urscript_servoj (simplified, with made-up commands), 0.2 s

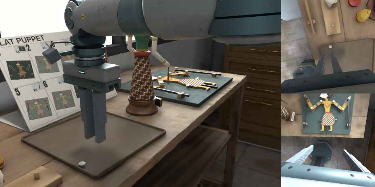R joints 107 33 -79 128 -67 97 -82, 416 -112 286, 0 0 -100, 0 -100 0, 128. L joints 56 89 -61 101 89 -84 105, 445 628 81, 0 -2 -100, 100 5 0, 24. Torso joints 616. Base. Camera -2 1002 365, 61 -73 -31, -77 -64 0
right: servoj([1.8604, 0.5800, -1.3799, 2.2408, -1.1630, 1.6864, -1.4332])
right: rq_move(0)
left: servoj([0.9690, 1.5555, -1.0658, 1.7647, 1.5568, -1.4727, 1.8304])
left: rq_move(207)
set_torso([0.616])
set_base([0.000, 0.000, 0.0000])

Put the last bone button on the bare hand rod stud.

left: servoj([0.9505, 1.5227, -1.0735, 1.6676, 1.5332, -1.4436, 1.7630])
set_base([0.000, 0.000, 0.0002])
